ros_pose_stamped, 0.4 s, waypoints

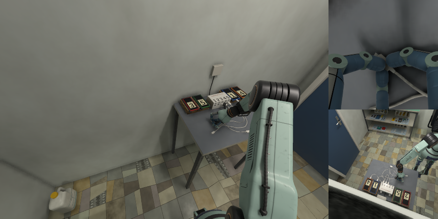R 506 -338 6, 42 30 -86, -70 -49 -51, 7, tips 0 -6 131, 13 6 132, -13 6 132. Base. Camera 50 184 713, 68 -23 -70, -32 -95 0
pose: {position: {x: 0.5064, y: -0.3381, z: 0.0059}, orientation: {x: -0.855, y: 0.444, z: -0.120, w: 0.238}}
gripper: {position: 0.0068}
thumb: {thumb_x: 0.0000, thumb_y: -0.0059, thumb_z: 0.1310}
index: {index_x: 0.0127, index_y: 0.0057, index_z: 0.1324}
middle: {middle_x: -0.0132, middle_y: 0.0057, middle_z: 0.1324}
base: {forward: 0.0000, left: 0.0000, turn_left: 0.000}

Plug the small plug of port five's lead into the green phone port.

pose: {position: {x: 0.5064, y: -0.3380, z: 0.0131}, orientation: {x: -0.855, y: 0.444, z: -0.120, w: 0.238}}
gripper: {position: 0.0000}
thumb: {thumb_x: 0.0000, thumb_y: -0.0034, thumb_z: 0.1297}
index: {index_x: 0.0038, index_y: 0.0024, index_z: 0.1274}
middle: {middle_x: -0.0040, middle_y: 0.0023, middle_z: 0.1264}
base: {forward: 0.0000, left: -0.0001, turn_left: 0.000}
